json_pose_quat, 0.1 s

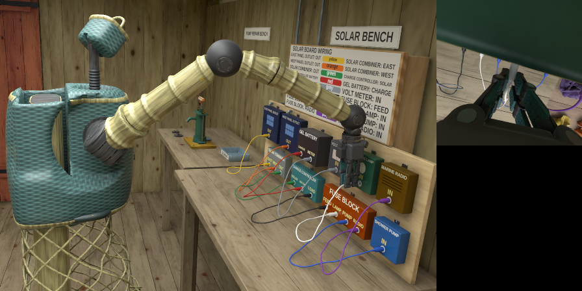R 860 -570 258, 9 -1 -100, -7 -100 0, 13. Base. Camera -94 -1675 726, 36 90 -26, 93 -36 5
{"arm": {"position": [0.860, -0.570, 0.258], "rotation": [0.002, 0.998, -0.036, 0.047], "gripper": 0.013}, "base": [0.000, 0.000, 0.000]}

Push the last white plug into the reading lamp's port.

{"arm": {"position": [0.868, -0.571, 0.258], "rotation": [0.002, 0.998, -0.036, 0.048], "gripper": 0.000}}
